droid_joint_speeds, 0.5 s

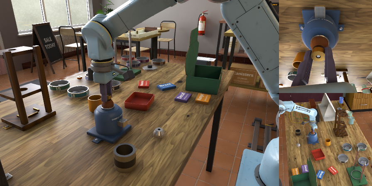R joints -10 30 4 89 -22 71 -19, 587 120 134, 0 1 -100, -24 97 0, 25. Torso joints 409. Camera 181 581 401, 48 -79 -39, -86 -51 -1

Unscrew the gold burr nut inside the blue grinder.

[0.36, -0.02, 0.47, 0.10, -0.24, -0.04, -1.84, 0.76, 0.000]
